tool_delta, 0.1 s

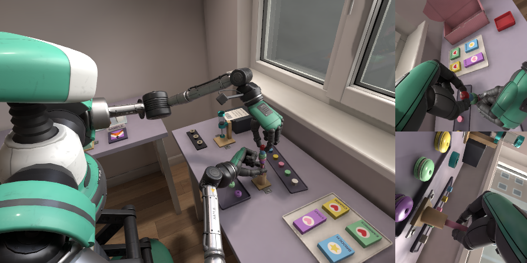R 160 524 501, 94 34 4, -4 -1 100, 0, tips 16 35 124, 16 55 125, 6 45 63, -10 43 56, -22 42 51. L 158 430 501, 0 100 0, -63 0 78, 4, tips 15 -33 124, 17 -60 126, 6 -45 74, -10 -39 67, -22 -39 60. Base. Camera 603, -6 57 82, 99 11 0

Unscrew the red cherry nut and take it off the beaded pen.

R500501499500500500501t503517494i502487495m500500500r500500500l500500500 L500501500500500500498t502501500i498500500m500500500r500500500l500500500 B500500500
